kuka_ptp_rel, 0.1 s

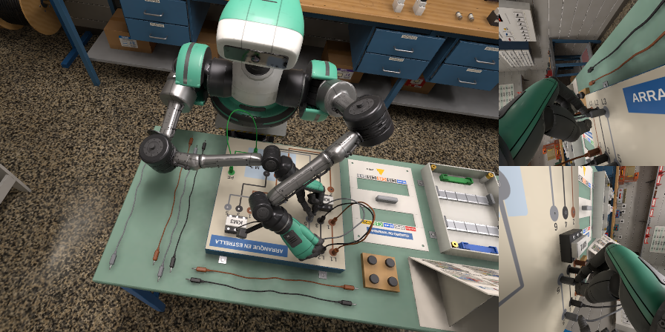R joints 87 11 -78 107 -125 51 149, 430 224 86, 64 30 -70, -42 91 0, 0, tips 11 40 124, 17 54 126, 6 45 63, -10 42 56, -22 41 51. L joints 136 17 -133 93 -95 101 -104, 532 221 93, -37 61 -70, -85 -52 0, 2, tips 15 -34 124, 16 -58 126, 6 -43 74, -10 -40 65, -21 -39 58. Torso joints 182. Base. Camera 817 21 875, -55 0 -83, -12 99 7

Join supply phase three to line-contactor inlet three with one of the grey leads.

R: PTP_REL {A1 -0.01, A2 0.02, A3 0.01, A4 -0.04, A5 0.05, A6 -0.03, A7 -0.06}
R: GRIP(0.6)
L: PTP_REL {A1 -0.05, A2 -0.04, A3 0.01, A4 -0.10, A5 0.00, A6 0.00, A7 -0.05}
L: GRIP(10.3)
L: SET_thumb({thumb_x -0.9, thumb_y -0.3, thumb_z -0.2})
